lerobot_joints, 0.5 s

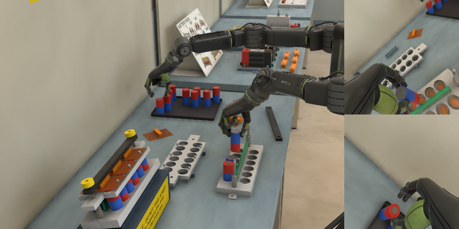R joints 84 45 -87 47 72 -52 26, 677 -462 100, 0 0 -100, 95 -33 0, 44, tips 15 17 124, 24 76 125, 6 76 125, -10 41 66, -21 39 59. L joints 97 32 -101 107 64 -56 54, 499 27 129, 0 1 -100, -85 53 0, 24, tips 15 -26 124, 23 -65 125, 6 -66 125, -10 -43 56, -22 -42 51. Torso joints 432. Base. Camera 922 1377 822, -15 -90 -40, -98 18 -4
{"right_j1.pos": 84.0, "right_j2.pos": 45.0, "right_j3.pos": -86.6, "right_j4.pos": 46.6, "right_j5.pos": 72.2, "right_j6.pos": -52.1, "right_j7.pos": 26.4, "right_grip.pos": 46, "right_thumb_x.pos": 15.2, "right_thumb_y.pos": 17.3, "right_thumb_z.pos": 124.2, "right_index_x.pos": 23.6, "right_index_y.pos": 76.2, "right_index_z.pos": 125.2, "right_middle_x.pos": 6.3, "right_middle_y.pos": 75.8, "right_middle_z.pos": 125.5, "right_ring_x.pos": -9.9, "right_ring_y.pos": 40.6, "right_ring_z.pos": 65.8, "right_little_x.pos": -21.3, "right_little_y.pos": 38.7, "right_little_z.pos": 59.3, "left_j1.pos": 97.0, "left_j2.pos": 31.6, "left_j3.pos": -101.4, "left_j4.pos": 107.1, "left_j5.pos": 63.7, "left_j6.pos": -55.9, "left_j7.pos": 53.8, "left_grip.pos": 25, "left_thumb_x.pos": 14.8, "left_thumb_y.pos": -26.4, "left_thumb_z.pos": 124.0, "left_index_x.pos": 23.2, "left_index_y.pos": -64.6, "left_index_z.pos": 125.3, "left_middle_x.pos": 5.8, "left_middle_y.pos": -65.5, "left_middle_z.pos": 125.3, "left_ring_x.pos": -10.1, "left_ring_y.pos": -42.6, "left_ring_z.pos": 55.9, "left_little_x.pos": -21.7, "left_little_y.pos": -41.7, "left_little_z.pos": 51.2, "t1.pos": 431.8, "forward.pos": 0.0, "left.pos": 0.0, "turn_left.pos": 0.0}

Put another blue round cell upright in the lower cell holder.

{"right_j1.pos": 84.0, "right_j2.pos": 45.1, "right_j3.pos": -86.7, "right_j4.pos": 46.8, "right_j5.pos": 72.1, "right_j6.pos": -52.1, "right_j7.pos": 26.6, "right_grip.pos": 46, "right_thumb_x.pos": 15.3, "right_thumb_y.pos": 17.3, "right_thumb_z.pos": 124.2, "right_index_x.pos": 23.6, "right_index_y.pos": 76.2, "right_index_z.pos": 125.2, "right_middle_x.pos": 6.2, "right_middle_y.pos": 76.0, "right_middle_z.pos": 125.1, "right_ring_x.pos": -9.9, "right_ring_y.pos": 40.6, "right_ring_z.pos": 65.9, "right_little_x.pos": -20.6, "right_little_y.pos": 38.8, "right_little_z.pos": 58.6, "left_j1.pos": 93.7, "left_j2.pos": 31.2, "left_j3.pos": -103.3, "left_j4.pos": 106.6, "left_j5.pos": 58.9, "left_j6.pos": -53.8, "left_j7.pos": 56.1, "left_grip.pos": 9, "left_thumb_x.pos": 17.0, "left_thumb_y.pos": -51.6, "left_thumb_z.pos": 115.9, "left_index_x.pos": 21.5, "left_index_y.pos": -51.5, "left_index_z.pos": 121.2, "left_middle_x.pos": 5.9, "left_middle_y.pos": -51.7, "left_middle_z.pos": 120.3, "left_ring_x.pos": -10.3, "left_ring_y.pos": -42.9, "left_ring_z.pos": 55.6, "left_little_x.pos": -21.0, "left_little_y.pos": -40.9, "left_little_z.pos": 51.9, "t1.pos": 432.2, "forward.pos": 0.0, "left.pos": 0.1, "turn_left.pos": 0.0}
